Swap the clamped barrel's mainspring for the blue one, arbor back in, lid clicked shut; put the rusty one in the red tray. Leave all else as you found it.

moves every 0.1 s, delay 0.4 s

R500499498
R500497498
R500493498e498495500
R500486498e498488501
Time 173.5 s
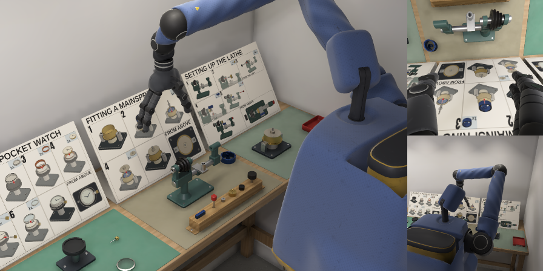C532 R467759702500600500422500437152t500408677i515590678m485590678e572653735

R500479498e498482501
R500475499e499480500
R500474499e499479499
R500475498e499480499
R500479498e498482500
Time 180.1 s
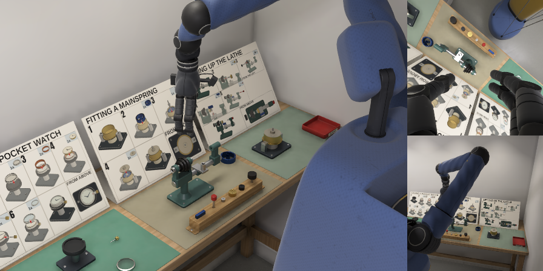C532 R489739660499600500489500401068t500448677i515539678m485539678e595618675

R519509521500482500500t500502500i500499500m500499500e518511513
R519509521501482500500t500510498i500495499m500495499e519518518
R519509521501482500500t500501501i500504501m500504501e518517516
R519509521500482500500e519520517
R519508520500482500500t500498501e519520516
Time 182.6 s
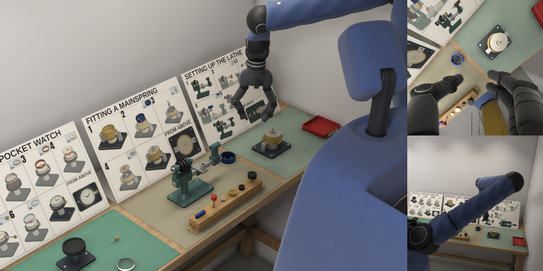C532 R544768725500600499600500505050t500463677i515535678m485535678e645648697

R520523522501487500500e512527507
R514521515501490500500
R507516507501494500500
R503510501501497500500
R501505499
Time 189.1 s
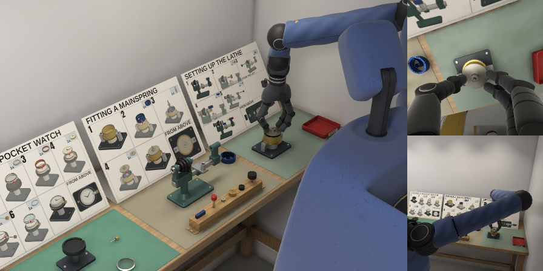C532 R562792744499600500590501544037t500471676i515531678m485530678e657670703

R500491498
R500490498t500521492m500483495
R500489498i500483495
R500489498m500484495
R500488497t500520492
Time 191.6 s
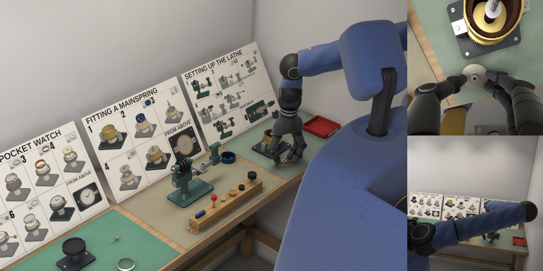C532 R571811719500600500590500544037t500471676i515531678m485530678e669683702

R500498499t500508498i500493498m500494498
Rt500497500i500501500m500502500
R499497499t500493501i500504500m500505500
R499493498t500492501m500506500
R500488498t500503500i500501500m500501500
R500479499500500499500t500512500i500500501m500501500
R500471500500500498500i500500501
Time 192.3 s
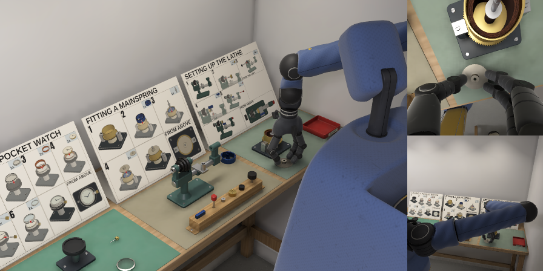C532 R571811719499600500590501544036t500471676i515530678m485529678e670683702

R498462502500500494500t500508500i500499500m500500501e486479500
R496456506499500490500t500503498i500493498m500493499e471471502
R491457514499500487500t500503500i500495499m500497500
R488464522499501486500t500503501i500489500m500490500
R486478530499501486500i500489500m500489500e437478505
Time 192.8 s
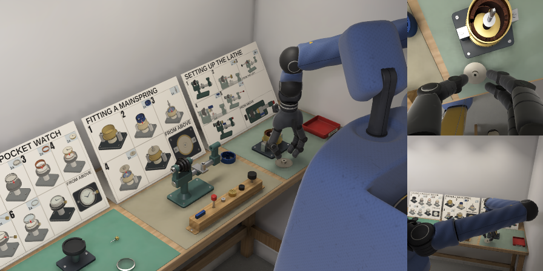C532 R571803719500600500590500544035t500476677i515533679m485533678e670680701

R485490535499500487500i500490500m500489500e429477502
R486498533500500489500t500509497i500496498m500495498e432476497
R488501527501500492500t500500499i500498500m500498500e440479494
R492502518501500495500m500498501e458487495
R497504509t500496501e474494497
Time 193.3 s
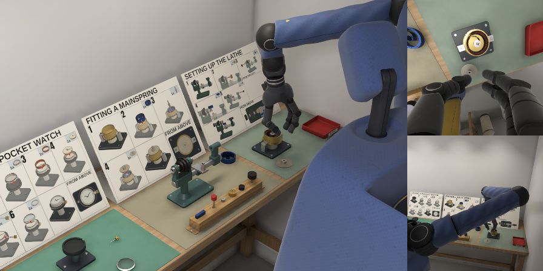C532 R567784729520598498589483543019t500481677i515522678m485524678e648665703

R500503503e488500499
Re495503501
hold
hold
hold
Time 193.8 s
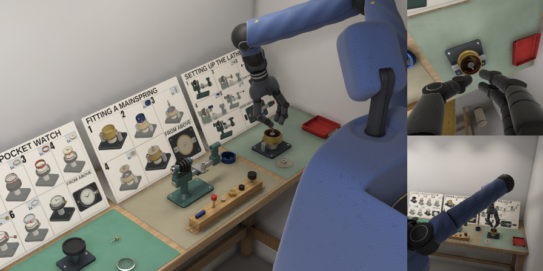C532 R562786742533594496586472543013t500482676i515517678m485517678e622655701

hold
hold
hold
hold
hold
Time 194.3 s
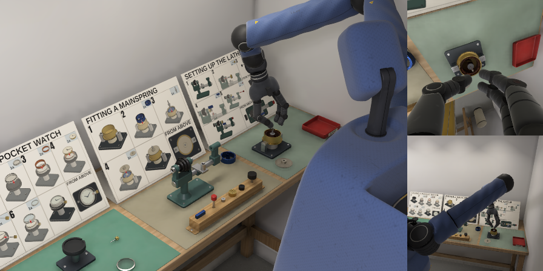C532 R562786742532595497586472543013t500482676i515517678m485516678e622655701

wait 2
R500500499
R500503499
R500506498
R500509498
R500510499
R500510499
R500507498
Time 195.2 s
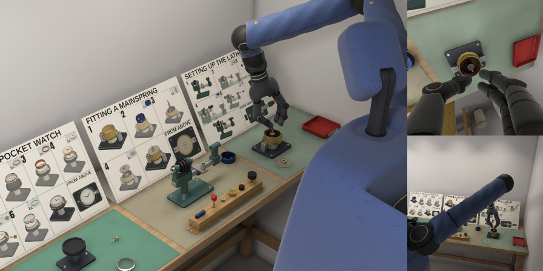C532 R562787742532595497586472543013t500482676i515517678m485516678e621656701

R500504498
hold
hold
Rt500503500i500497500m500495499
Rt500504500i500496500m500494499
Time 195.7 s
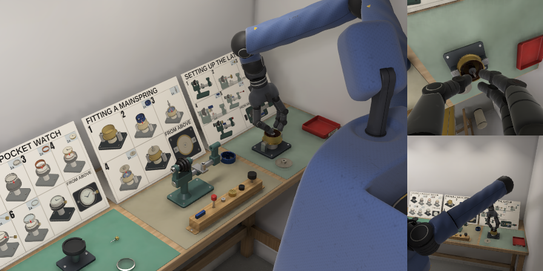C532 R562792742533595497586472543013t500482676i515517678m485516678e621659702

Rt500504501i500496501m500495500
Rt500504500i500496500m500496500
Rt500505500i500495500m500496500
Rt500505500i500494500m500496500
Rt500501500i500499500m500499500
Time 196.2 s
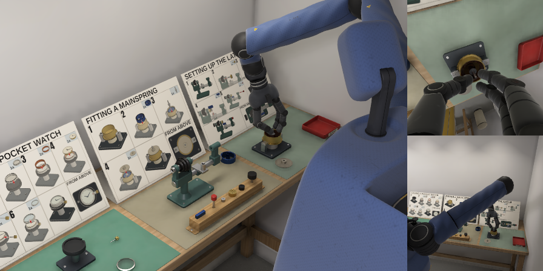C532 R562793742532595497586472543005t500485676i515514678m485511678e621659702

Rt500503499i500497499m500497499
Rt500505497i500496497m500496498
Ri500496498
Rt500505498i500496498m500497499
Ri500496499
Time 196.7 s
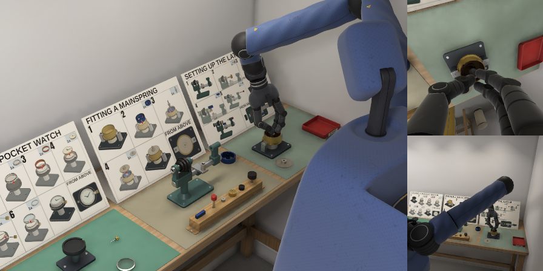C532 R562793742532595497586472543000t500490677i515509678m485507678e621659702

hold
R500496498
R500493498
R500490498
R500488498
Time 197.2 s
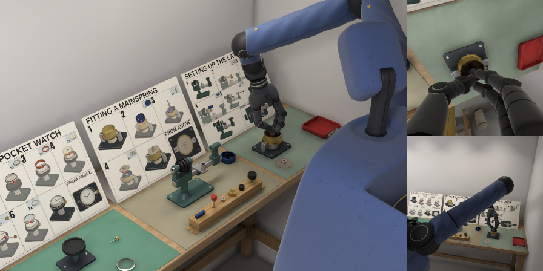C532 R562793742532595497586472543000t500492676i515509678m485505677e621659702

R500485499
R500482499
R500481497
R501481494
R504486486
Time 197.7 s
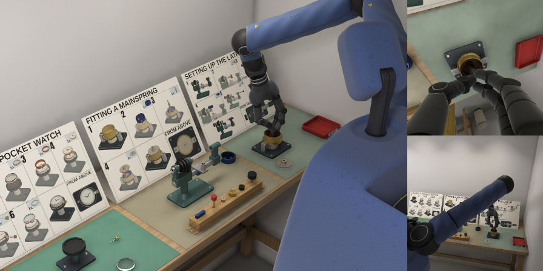C532 R562788742532595497586472543000t500492676i515509678m485505677e622657701

R508491478
R511496470e513497499
R512498465e515497499
R513504461e516501500
R513510462
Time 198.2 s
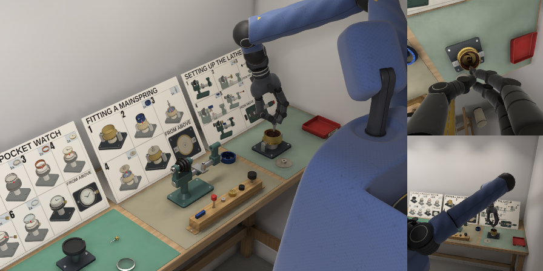C532 R564781737532595497586472543000t500492676i515509678m485505677e627652700

R509518471
R506523481
R503523490
R501519496
R500513498
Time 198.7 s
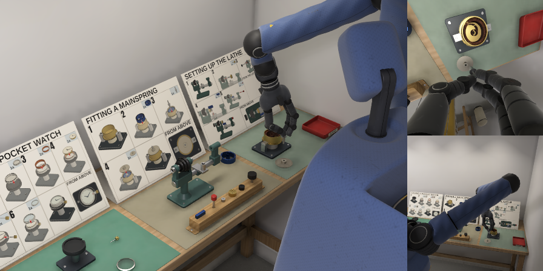C532 R570786719532595498586472543000t500492676i515509678m485505677e635653700

R500507498
R500502498
hold
hold
hold
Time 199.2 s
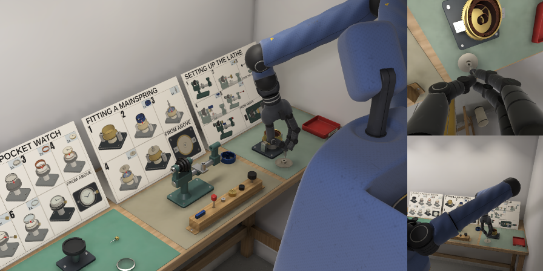C532 R571796717533594497586472543000t500492676i515509678m485505677e635658702

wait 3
R499500499
R498501500
R498502500
R499502499
R500502498
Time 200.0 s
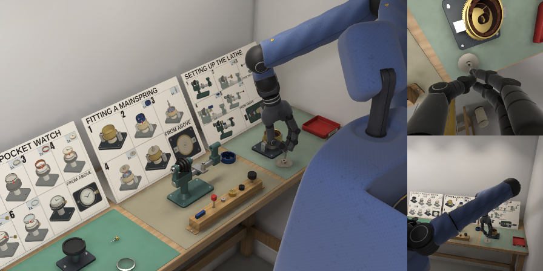C532 R571796717532595497586472543000t500492676i515509678m485505677e635659702

R500502498
R500502498t500503499i500495498
R500501499
R500500499
hold
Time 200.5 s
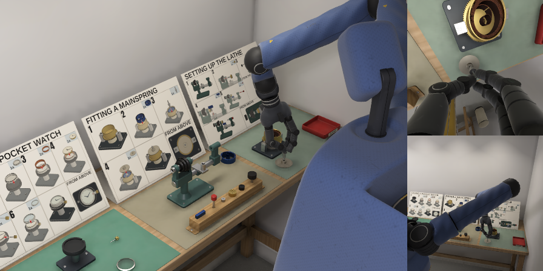C532 R570798718532595497586472543000t500492676i515509678m485505677e634660702

hold
hold
R500500498
R500501498
R500501499
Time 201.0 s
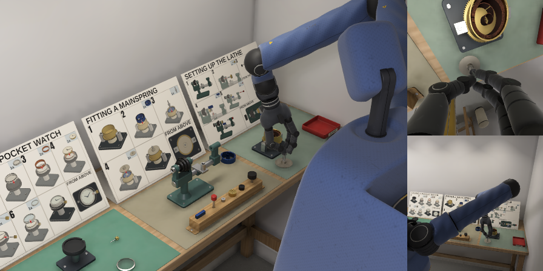C532 R570799718532595497586472543000t500491676i515508678m485505677e633660703

R500500499
R500500498
hold
hold
hold
Rt500502499i500498499m500499500
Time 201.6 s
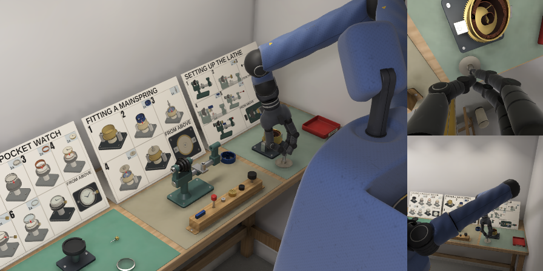C532 R570800717532595497586472543000t500491676i515508678m485505677e633661703

Rt500501500i500499500m500499500
Rt500498500i500502500m500502500
Rt500497500i500503500m500503500
Rt500496500i500504500m500505500
Rt500493500i500506500m500508500
Rm500508500
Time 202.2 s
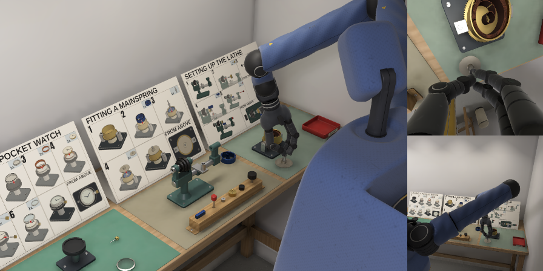C532 R570800717532595497586472543000t500491676i515509678m485505677e633661703

Rm500506501
hold
hold
R500497499
R500495499m500501500
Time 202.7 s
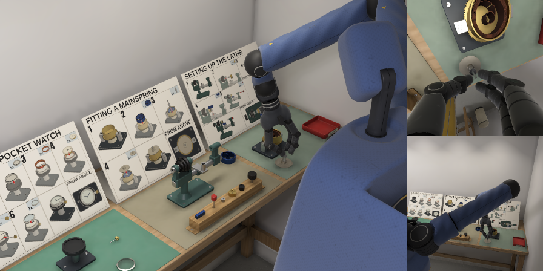C532 R570800717532595497586472543008t500484676i515515678m485513677e633661703

R499491498
R499486498e499493498
R499480501501500500500t500502500i500498500m500499500
R498475504503499502500t500509497i500493498m500493498
R495476512505498505500t500502499i500498499m500498499
R491482523508498508500t500509496i500493497m500492497
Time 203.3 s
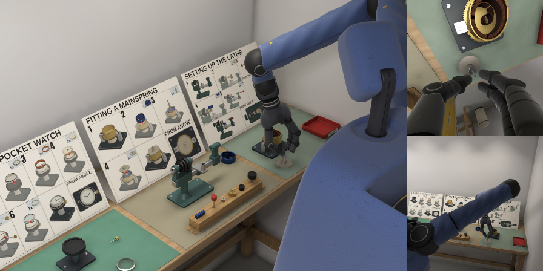C532 R570798717532595497586472543012t500482676i515516678m485516678e634659702

R488489532511497510500t500498502i500500501m500500501
R487495536513497511500t500502500i500498500m500498500e520503499
R486500536513497511500t500508497i500493498m500494498e523513502
R487504534512497510500t500498501i500502501m500501501e527528506
R491509525509497508500m500503502e524536508
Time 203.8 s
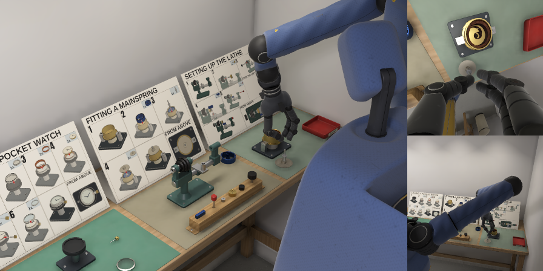C532 R568788724526597505587475543001t500488674i515512676m485512676e640654700

R495513514506498505500e517532507
R497513505i500502501
R499510500
R500506498501500501500
R500506498
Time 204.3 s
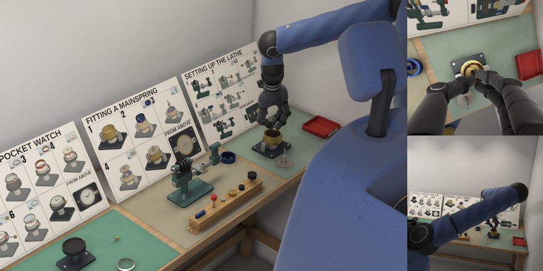C532 R561790743507596526588482543001t500488676i515511678m485511678e652666702

R500505499
R500503499
R500501498
hold
Rt500498501
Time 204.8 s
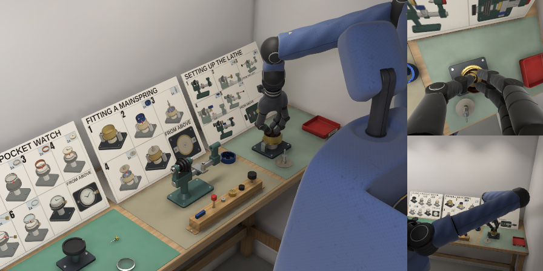C532 R561796744506596528588482543003t500487676i515513678m485512678e653669703

hold
Rm500501500
Rt500497502
R500498499
Rt500503501i500495500m500495500
R499498499t500505500
Ri500495500m500495500
Rt500509496i500494497m500493497
Rt500516491i500488494m500486493
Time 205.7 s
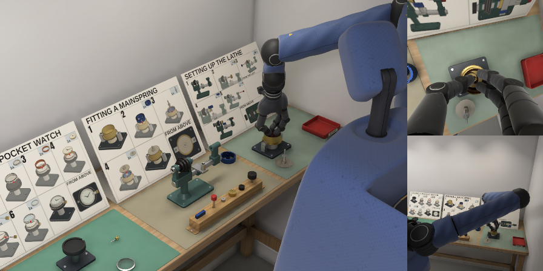C532 R561796744505596528588483543003t500487677i515513678m485512678e653669703

Rt500521487i500483491m500481490
Rt500521488
Ri500487493
hold
hold
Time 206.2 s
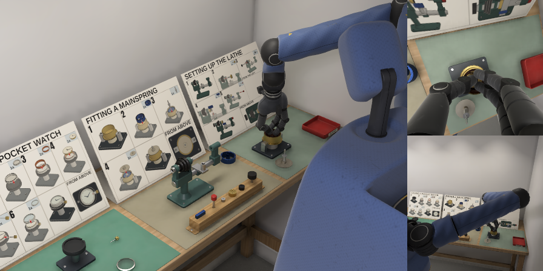C532 R561796744506596528588482543000t500493675i515504676m485510678e653669703

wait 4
R500497499
R500495499
R500492498
R500490498
R499488498
R499487498
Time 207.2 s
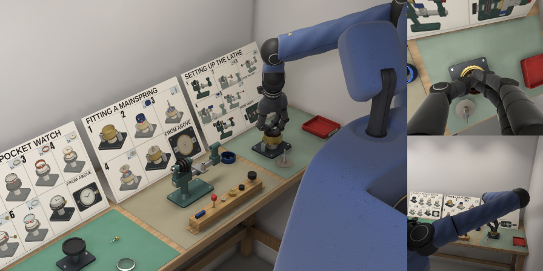C532 R561796745506596528588482543000t500494675i515503676m485510679e653669703

R500485498
R500485499
R500486499
R499488499
R499492498
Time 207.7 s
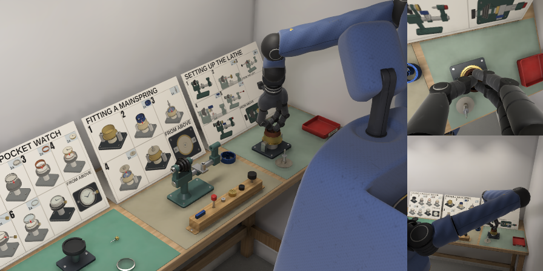C532 R561790744505596528588483543000t500494675i515503676m485510679e654667702

R500496498
hold
hold
R502496500
R505494502500502500500e502498499
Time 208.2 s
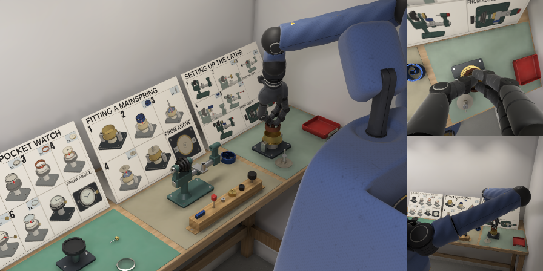C532 R560786744505596528588483543000t500494675i515503676m485510679e655665702

R510494505500504500500
R515495509500505500500
R521497513500508500500
R526498516501511500500
R528498518501514500500
R529498518500516499500e508503499
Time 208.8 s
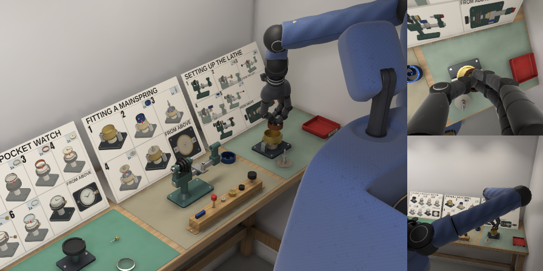C532 R565784747507596527590483539000t500494675i515503676m485510679e658664701

R528497518500517499500
R527497518501517499500
R528498518501517500500
R528498518501517500500
R528498518500517499500
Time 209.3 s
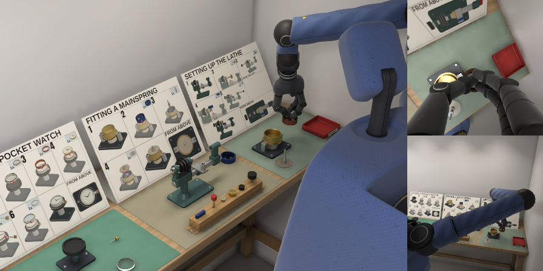C532 R580784757513596524598483514000t500494675i515503676m485510679e664666700

R528499518500517499500e500504501
R529501519501516500500e501505501
R530503519501516499500
R528508517500514499500
R523513514501512500500
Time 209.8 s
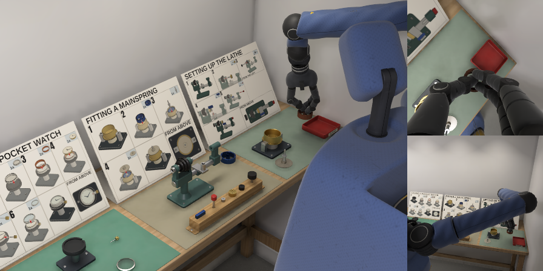C532 R596785768521596519597483482000t500494675i515503676m485510679e667669700

R515518509501508500500
R507517503501505500500
R502513500
R500507498
R500502498500500500500
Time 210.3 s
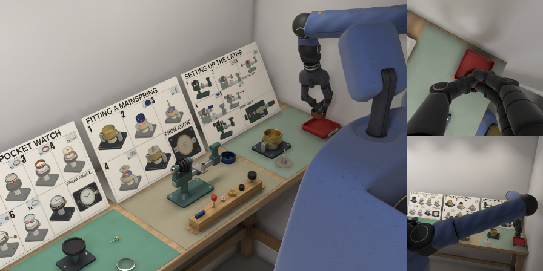C532 R609790776524596514590483461000t500494675i515503676m485510679e668673700

hold
hold
hold
hold
R499498498
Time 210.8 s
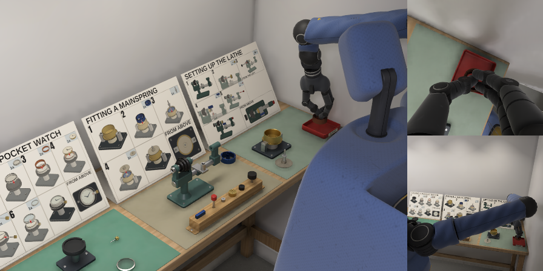C532 R610796777525596513589483458000t500494675i515503676m485510679e668676701

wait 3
R500500498
R501504498
R501509498
R502512498e494505503
R501513498e494506503
R500513498
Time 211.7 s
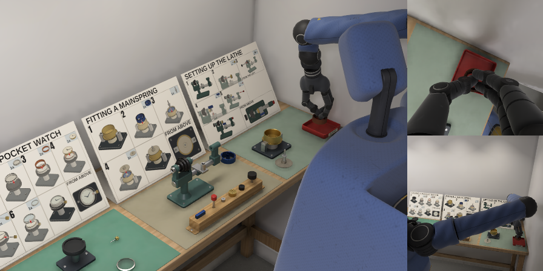C532 R610797777525596513589483458000t500494675i515503676m485510679e667677701

R500510498
R500506498t500520489i500488494
Rt500514492i500493496m500486493
Rt500502498i500502500m500495497
Rt500493501i500509502m500502499
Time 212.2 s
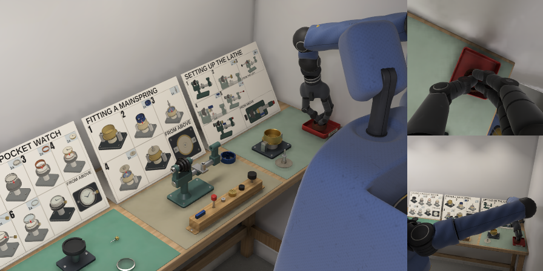C532 R610804777525596513589482458000t500494675i515503676m485510679e666679702

R500498499t500493502i500508502m500503500
Rt500494502
hold
hold
hold
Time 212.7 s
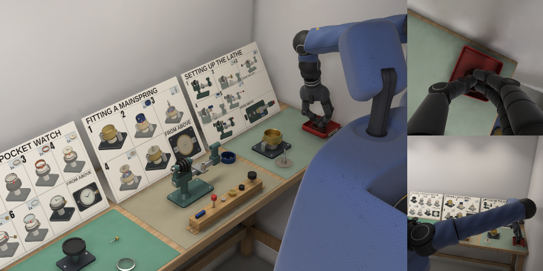C532 R610806777525596513589483458000t500490675i515508677m485510677e666680702

hold
R500496498
R500493498
R500490499
R500487499t500496500i500505500m500504500
R500483498t500487500i500513500m500512500
R499478497t500480500i500520500m500520500
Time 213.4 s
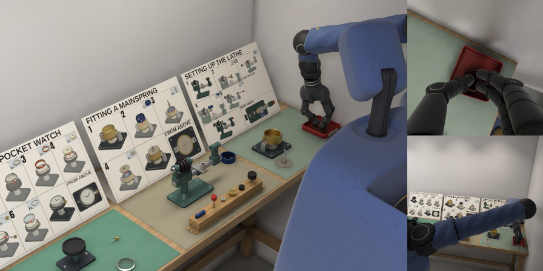C532 R610805777525596513589483458004t500486677i515512678m485513678e667679702

R495470496500498500500t500475500i500525501m500524500
R490463493499496500500m500519500
R479463486498494501500i500511500e494484498
R467467479497492501500e488483499
R459475475497490501500e481487502
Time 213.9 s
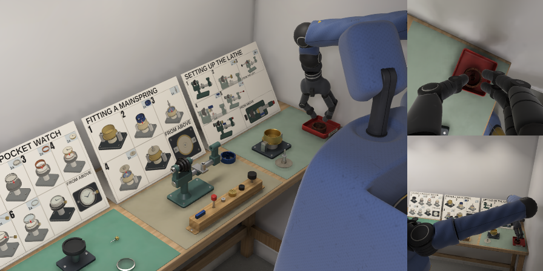C532 R610797777524596513589483458035t500470677i515527678m485527678e668677701

R455484472496489502500t500499500e480492503
R454491471496489502500e479496504
R453495471496488503500e478496504
R453497471496487503500
R452498470496487503500
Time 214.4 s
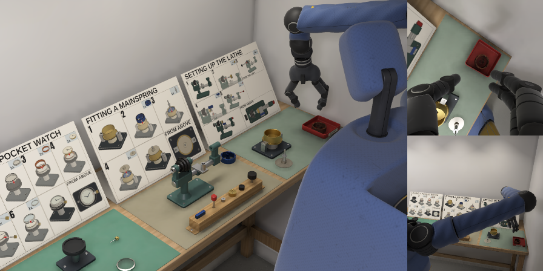C532 R592780766520597513595484475063t500456677i515542678m485542678e663667700

R453499470496487503500
R453499471496486504500
R453498471496486504500e475499503
R453498470496487503500e471498503
R453500471496487503500e470500503
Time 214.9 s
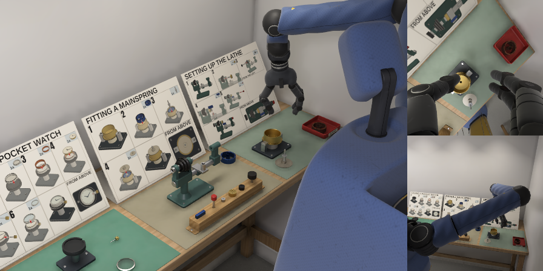C532 R566780751513599510599487499064t500456677i515542678m485542678e651665702

R453503471496487503500e470504503
R454508472496488503500e469507503
R456513472496489503500e469510503
R462523476497491503500e471516504
R468530480498492503500e475519504
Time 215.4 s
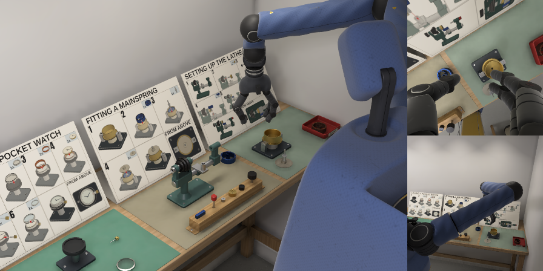C532 R540780736506600506597493525064t500456677i515542678m485542678e635663703

R480531487498493502500
R490529492499495502500
R496522496499497502500
R500512498
R500505498
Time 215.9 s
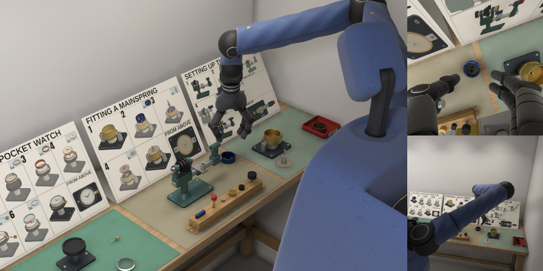C532 R521794725502600501591498541064t500456677i515542678m485542678e620670705

hold
hold
R500498499
hold
hold
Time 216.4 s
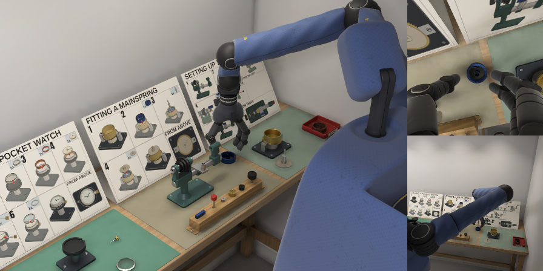C532 R520801724500600500590500544064t500456677i515542678m485542678e619674706

hold
R500500499
R501504499
R502509499
R502512500
R502514499
